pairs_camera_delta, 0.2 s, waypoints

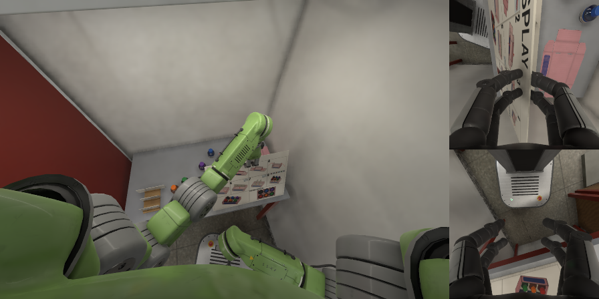R 26 436 680, 0 57 82, -99 -12 8, 60, tips 18 -38 147, 18 37 147, -18 37 147, -18 -38 147. L 113 58 718, 0 55 83, -21 -81 54, 0, tips 18 6 146, 18 -10 146, -18 -9 146, -18 6 146. Base. Camera 883, 0 -57 -82

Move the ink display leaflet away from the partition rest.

R: position x=+0 y=+0 z=+0 rotation rx=+0.1 ry=+0.0 rz=+0.0 grip=+1 thumb thumb_x=+0 thumb_y=+0 thumb_z=+0 index index_x=+0 index_y=+0 index_z=+0 middle middle_x=+0 middle_y=+0 middle_z=+0 ring ring_x=+0 ring_y=+0 ring_z=+0 | L: position x=+4 y=+12 z=-21 rotation rx=+2.7 ry=-0.5 rz=+0.3 thumb thumb_x=+0 thumb_y=-19 thumb_z=-11 index index_x=+0 index_y=+29 index_z=-17 middle middle_x=+0 middle_y=+28 middle_z=-16 ring ring_x=+0 ring_y=-27 ring_z=-16 | base forward=+0 left=+0 turn_left=+0.0
